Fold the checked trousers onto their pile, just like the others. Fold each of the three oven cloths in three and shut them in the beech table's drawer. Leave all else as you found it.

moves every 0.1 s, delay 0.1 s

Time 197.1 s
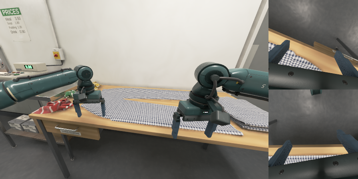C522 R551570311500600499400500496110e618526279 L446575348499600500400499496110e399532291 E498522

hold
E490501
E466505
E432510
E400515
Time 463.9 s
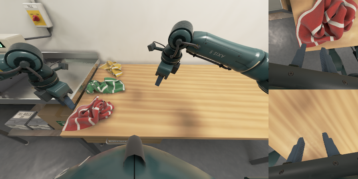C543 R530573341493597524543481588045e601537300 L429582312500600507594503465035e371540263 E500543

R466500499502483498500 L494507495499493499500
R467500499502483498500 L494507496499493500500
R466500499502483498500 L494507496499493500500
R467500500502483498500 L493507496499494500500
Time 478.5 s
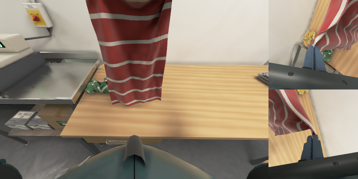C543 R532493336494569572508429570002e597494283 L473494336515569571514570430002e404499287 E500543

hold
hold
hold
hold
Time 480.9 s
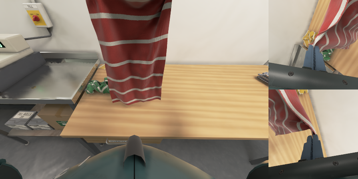C543 R532493336494569572508429570002e597494283 L473494336515569571514570430002e404499287 E500543

hold
hold
R502500500 L498500500
R503500500 L497499500
R504500500 L496499500
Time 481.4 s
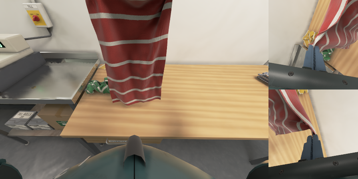C543 R532493336494569572508429570002e597494283 L472493336515569571514570430002e404499287 E500543

R504500500 L496500500501500501500
R504500499 L496500500
R504500499 L496500500
R504500500 L496499500
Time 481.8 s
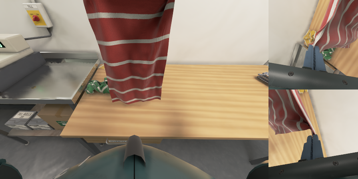C543 R534493335494569572508429570002e599495283 L471493336514568572514570430002e403499287 E500543

R504500500 L496499500
R504499500 L496500500
R499500500 L501500500
hold
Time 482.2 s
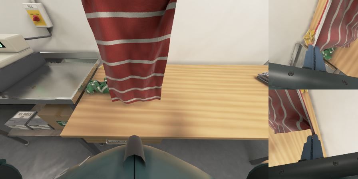C543 R535493335493569572508429570002e600495282 L469493336514568572514570430002e402500286 E500543

hold
hold
hold
hold
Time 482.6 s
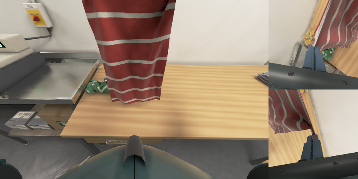C543 R534493335494569572508429570002e599495283 L470493336514568572514570430002e402500286 E500543

hold
hold
hold
B500498500
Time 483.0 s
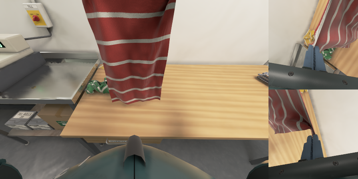C543 R534493335494569572508429570002e599495283 L470493336514568572514570430002e402499286 E500543

B500496500
B500494500
B501492500
B501489500
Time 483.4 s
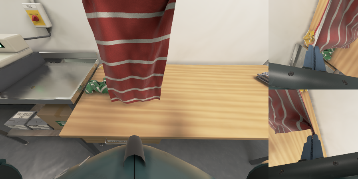C543 R534493335494569572508429570002e599495283 L470493336514568572514570430002e402500286 E500543

B501487500
B501485500
R501499500 B501484500
B501482500
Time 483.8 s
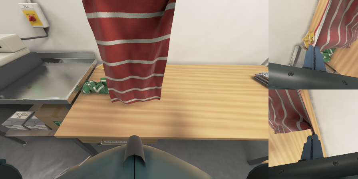C543 R534493335494569572508429570002e598495283 L470493336514568572514570430002e402500286 E500543

B501479500
B501477500
B501476500
B501474500
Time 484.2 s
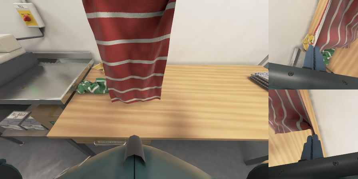C543 R534493336494569572508429570002e598495283 L470493336514568572514570430002e401500286 E500543

B501472500
B502471500
B502469500
B502468500
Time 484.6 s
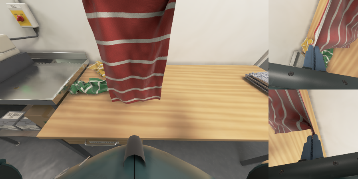C543 R534493336494569572508429570002e598495283 L470493336514568572514570430002e401500286 E500543

B502467500
B502466500
B502464500
B502463500
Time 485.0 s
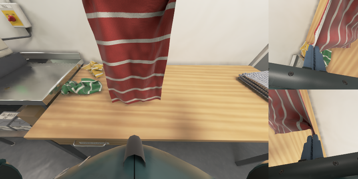C543 R534493336494569572508429570002e597495282 L470493336514568572514570430002e401500286 E500543

B502463500
B502462500
B502461500
B502460500
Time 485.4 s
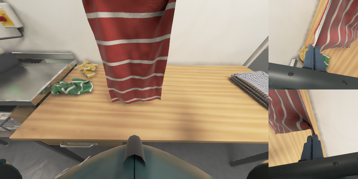C543 R534493336494569572508429570002e597495282 L470493336514568572514570430002e401500286 E500543

R500500500 B502459500
B502459500
B502459500
B502459500
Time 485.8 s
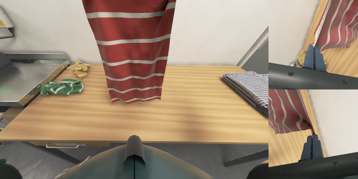C543 R534493336494569572508429570002e597495283 L470493336514568572514570430002e400500286 E500543

B502459500
B502459500
B503459500
B503460500
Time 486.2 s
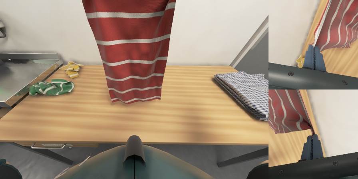C543 R534493336494569572508429570002e597495283 L470493336514568572514570430002e400500286 E500543

B502460500
B502460500
B502461500
B502462500
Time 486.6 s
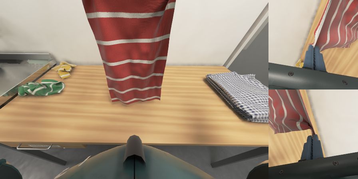C543 R534493336494569572508429570002e597495283 L470493336514568572514570430002e400500286 E500543

B502463500
B502464500
B502465500
B502465500
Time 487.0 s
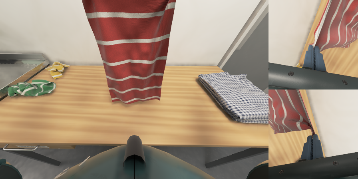C543 R534493336494569572508429570002e597495283 L470493336514568572514570430002e401500286 E500543

B502467500
B501468500
B501470500
B502472500
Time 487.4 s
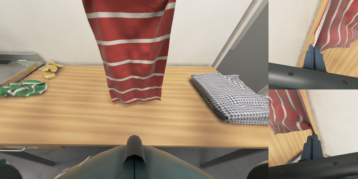C543 R534493336494569572508429570002e598495283 L470493336514568572514570430002e401499286 E500543

B502473500
B501475500
B501476500
B501478500
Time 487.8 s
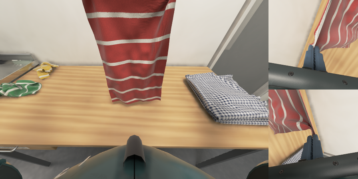C543 R534493336494569572508429570002e598495283 L470493336514568572514570430002e401500286 E500543

B501480500
B501483500
B501485500
B501487500
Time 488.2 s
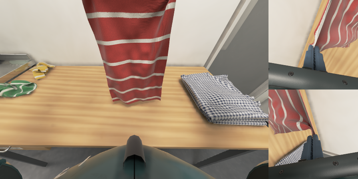C543 R534493336494569572508429570002e598495283 L470493336514568572514570430002e402500286 E500543

B501488500
B500490500
B500493500
B500495500
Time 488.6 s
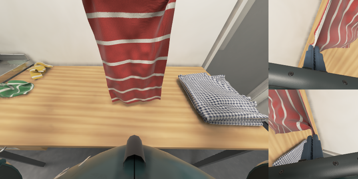C543 R534493336494569572508429570002e599495283 L470493336514568572514570430002e402499286 E500543

hold
hold
hold
hold
